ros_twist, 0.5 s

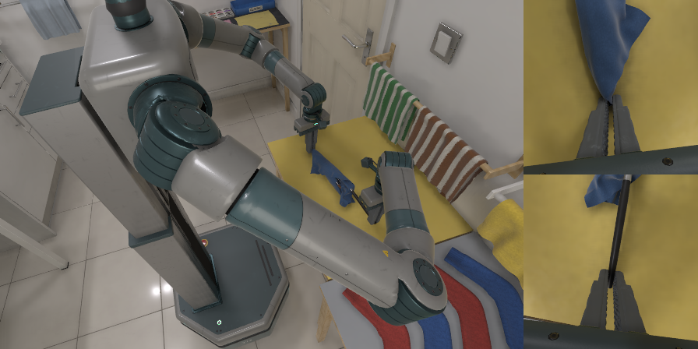R 541 -215 805, 0 0 -100, 100 6 0, 9. L 494 174 773, 0 0 -100, -99 -15 0, 8. Base. Camera 132 -585 1641, 12 63 -77, 95 -30 -9

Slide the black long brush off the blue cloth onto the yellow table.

right_twist: {linear: {x: 0.002, y: -0.024, z: 0.000}, angular: {x: 0.00, y: 0.00, z: 0.00}}
right_gripper: {position: 0.006}
left_twist: {linear: {x: 0.000, y: 0.000, z: 0.000}, angular: {x: 0.00, y: 0.00, z: 0.00}}
left_gripper: {position: 0.008}
cmd_vel: {linear: {x: 0.000, y: 0.000}, angular: {z: 0.000}}
